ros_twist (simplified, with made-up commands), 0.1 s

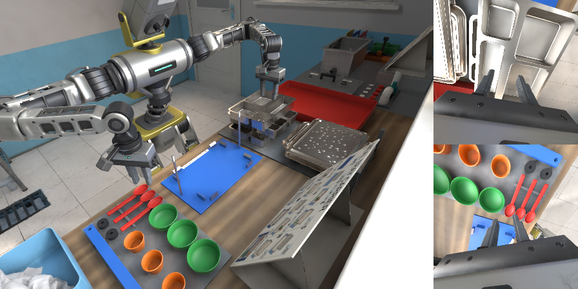R 337 -285 973, 0 0 -100, -83 -55 0, 30. L 338 345 989, 0 0 -100, -100 -2 0, 48. Base. Camera 842 -453 1448, -58 54 -61, 72 69 -7

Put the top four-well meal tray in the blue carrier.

right_twist: {linear: {x: -0.020, y: -0.065, z: -0.084}, angular: {x: -0.06, y: 0.06, z: -0.61}}
right_gripper: {position: 0.030}
left_twist: {linear: {x: 0.000, y: 0.000, z: 0.000}, angular: {x: 0.00, y: 0.00, z: 0.00}}
left_gripper: {position: 0.048}
cmd_vel: {linear: {x: 0.000, y: 0.000}, angular: {z: 0.00}}
